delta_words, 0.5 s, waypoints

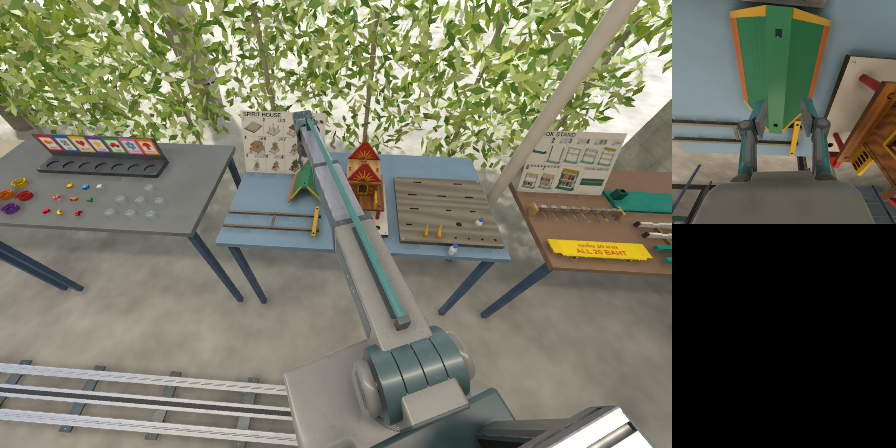R -126 775 933, 0 100 0, 100 0 4, 44. Base. Camera 909, 0 79 61, 100 0 0

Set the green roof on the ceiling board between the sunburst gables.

R left 15 down 12 away 9 cw 5 B500500500
